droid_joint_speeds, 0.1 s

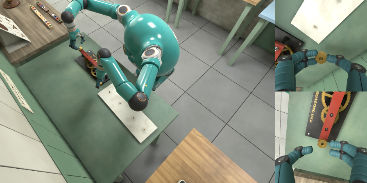R joints 106 70 -55 112 -79 103 -153, 466 -188 115, -1 0 -100, 75 66 0, 38, tips 0 -28 130, 12 27 131, -12 27 130. L joints 104 82 -50 136 -87 96 139, 424 203 128, 31 0 -95, 49 86 16, 19, tips 0 20 129, 12 -16 131, -12 -16 131. Torso joints 379. Base. Camera 412 799 956, -19 -47 -86, -92 39 0

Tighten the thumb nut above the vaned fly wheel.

[0.00, 0.00, 0.00, 0.00, 0.00, 0.00, 0.00, 0.70, 0.000, 0.000, 0.000, 0.000, 0.000, 0.000, 0.000, 0.000, 0.000, 0.32, -0.79, -0.15, -0.28, 0.48, 0.30, 0.55, 0.96, 0.000, -0.010, 0.000, 0.000, 0.000, 0.000, 0.000, 0.000, 0.000, 0.000, 0.000, 0.000, 0.00]
